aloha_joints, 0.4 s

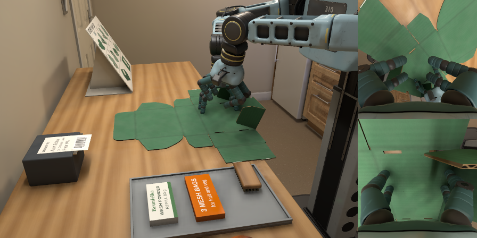R joints 80 20 -92 92 -100 84 74, 449 -18 895, 0 0 -100, -100 1 0, 106, tips 19 -62 131, 19 60 131, -19 60 131, -19 -62 131. L joints 97 52 -98 102 -82 72 9, 505 171 993, 11 -24 -96, 76 -61 24, 33, tips 18 25 109, 19 -25 110, -19 -26 110, -19 25 110. Torso joints 710. Base. Camera 738 911 1322, -14 -89 -44, -99 16 -2
[1.701, 0.912, -1.705, 1.785, -1.430, 1.264, 0.163, 0.30, 0.018, 0.025, 0.109, 0.019, -0.025, 0.110, -0.019, -0.026, 0.110, -0.019, 0.025, 0.110, 1.390, 0.341, -1.609, 1.605, -1.741, 1.475, 1.284, 0.94, 0.019, -0.062, 0.131, 0.019, 0.060, 0.131, -0.019, 0.060, 0.131, -0.019, -0.062, 0.131, 0.710, 0.000, 0.000, 0.000]

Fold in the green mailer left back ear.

[1.616, 0.995, -1.650, 1.670, -1.324, 1.217, -0.372, 0.30, 0.018, 0.025, 0.109, 0.019, -0.025, 0.110, -0.019, -0.026, 0.110, -0.019, 0.025, 0.110, 1.376, 0.356, -1.628, 1.664, -1.766, 1.466, 1.331, 0.92, 0.019, -0.058, 0.133, 0.019, 0.061, 0.132, -0.019, 0.062, 0.131, -0.019, -0.058, 0.133, 0.709, 0.000, 0.000, 0.000]
